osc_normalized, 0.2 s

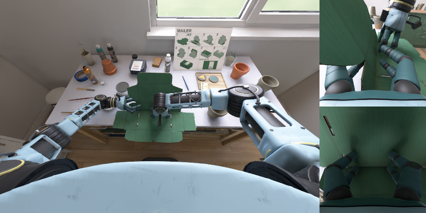R 425 2 771, 21 0 -98, 1 100 0, 69, tips 19 -43 131, 19 42 131, -19 43 131, -19 -43 131. L 471 138 820, 5 -98 -18, -100 -6 4, 43, tips 19 24 131, 19 -34 131, -19 -25 131, -19 25 131. Base. Head 1 59. Camera 116 2 1394, 51 1 -86, 1 -100 0

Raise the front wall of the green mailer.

[0.000, 0.000, 0.000, 0.000, 0.000, 0.000, -0.29, 0.000, 0.000, 0.000, 0.000, 0.006, -0.002, 0.000, 0.000, 0.000, 0.000, 0.000, 0.000, 0.017, 0.223, 0.016, 0.085, 0.214, -0.069, 0.24, 0.000, 0.000, 0.000, 0.000, 0.000, 0.000, 0.000, 0.000, 0.000, 0.000, 0.000, 0.000, 0.000, 0.000, 0.000, 0.000, 0.000]
